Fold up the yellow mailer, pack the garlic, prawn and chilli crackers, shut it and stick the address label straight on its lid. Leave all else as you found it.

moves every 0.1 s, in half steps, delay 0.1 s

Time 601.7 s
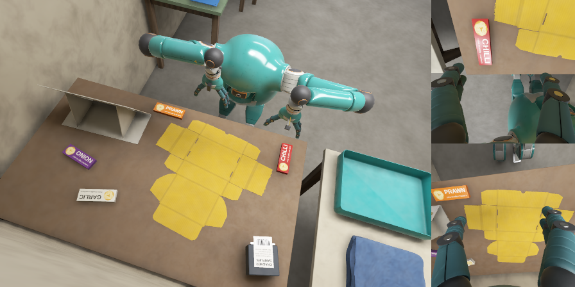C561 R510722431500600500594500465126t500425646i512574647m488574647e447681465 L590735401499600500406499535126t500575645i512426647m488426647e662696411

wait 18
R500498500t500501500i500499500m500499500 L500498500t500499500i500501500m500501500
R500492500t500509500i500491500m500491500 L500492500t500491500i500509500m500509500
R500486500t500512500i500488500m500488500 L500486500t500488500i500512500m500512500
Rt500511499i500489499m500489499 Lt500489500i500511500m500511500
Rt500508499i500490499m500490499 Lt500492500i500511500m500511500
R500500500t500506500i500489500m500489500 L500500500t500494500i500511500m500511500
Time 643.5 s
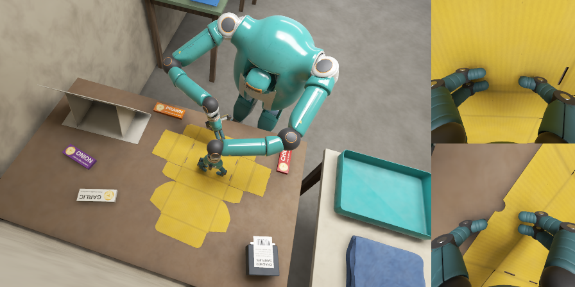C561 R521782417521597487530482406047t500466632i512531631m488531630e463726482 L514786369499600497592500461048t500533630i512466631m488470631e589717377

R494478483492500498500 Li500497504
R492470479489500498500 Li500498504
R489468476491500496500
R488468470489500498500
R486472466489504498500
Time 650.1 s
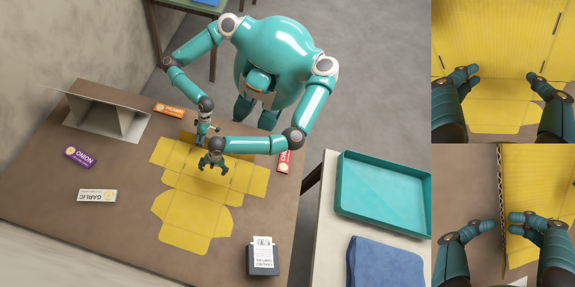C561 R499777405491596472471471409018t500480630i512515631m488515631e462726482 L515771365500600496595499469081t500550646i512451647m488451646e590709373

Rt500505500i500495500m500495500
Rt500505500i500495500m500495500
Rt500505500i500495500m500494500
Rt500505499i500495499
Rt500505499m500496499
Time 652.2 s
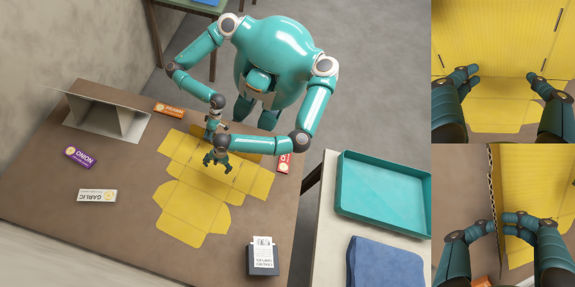C561 R511777411487595473457470415000t500489629i512505630m488505630e467730479 L520772369499600496589499454081t500550646i512451647m488451646e596710371

R524500511500510500500 L508500509500510500500
R520502509500508500500 L507498507500508500500
R516502506500506500500 L506500506500506500500
R509500504
hold
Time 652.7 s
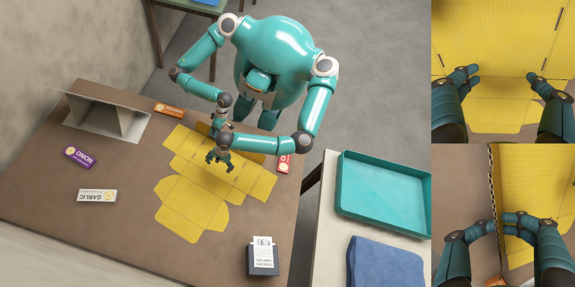C561 R517777414485595475450470419000t500489629i512505630m488505631e470734476 L523772371499600497585499447081t500550646i512451647m488451646e598710370

R500502500 L500500500
hold
Rt500506497i500495497m500494497 Lt500505500i500495500m500495500
Rt500502499i500498499m500498499 L503504501t500514500i500487500m500487500
R500500500t500499500i500501500m500501500 L503510501t500515500i500485500m500485500
Rt500498500i500502500m500502500 L504518502501498502500t500511500
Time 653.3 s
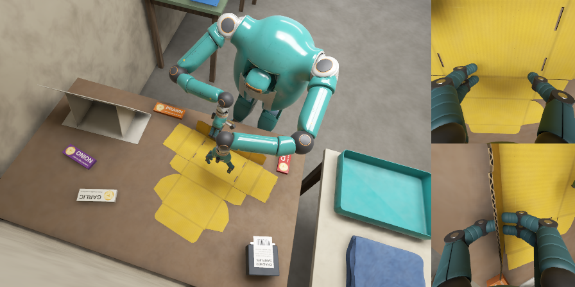C561 R517777414485595475450470419000t500489629i512505630m488505631e470734476 L523772371499600497585499447092t500555646i512446647m488446647e599710370

Rt500497500i500504500m500504500 L508522505
R500498500t500496500i500505500m500505500 L509524504
Rt500488500i500514500m500514500 L507524503
R500496500t500482500i500519500m500519500 L503526501500498500500
R497492499t500484501i500519500m500519500 L501526502
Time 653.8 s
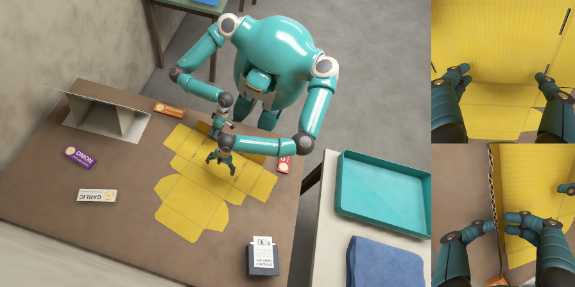C561 R517777414485596475450470419012t500483629i512512630m488512631e470734476 L525778372498600497585500448113t500566646i512435647m488436647e600713370

R498478501493492497500t500491501i500513500 L500524500
R498466504486484492500 L500520500
R495462508482476490500 L500512500
R493464511482468490500 Lt500499500
R495474518482456495500t500501499 Lt500498500
